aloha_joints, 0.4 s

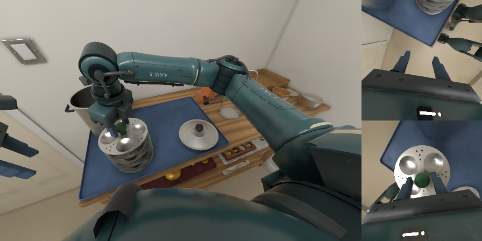R joints 90 11 -78 98 -97 93 35, 423 56 188, 16 15 -98, 78 -62 3, 48. L joints 85 70 -68 122 -79 98 -23, 372 268 197, 4 -15 -99, -97 -25 0, 58. Torso joints 409. Base. Camera 105 -30 479, 66 -26 -70, -37 -93 0
[1.475, 1.227, -1.179, 2.126, -1.373, 1.703, -0.393, 0.53, 1.570, 0.187, -1.356, 1.715, -1.692, 1.622, 0.607, 0.44, 0.409, 0.000, 0.000, 0.000]

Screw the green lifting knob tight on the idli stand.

[1.475, 1.227, -1.179, 2.126, -1.373, 1.702, -0.393, 0.53, 1.599, 0.099, -1.373, 1.539, -1.572, 1.739, 0.380, 0.44, 0.408, 0.000, 0.000, 0.000]
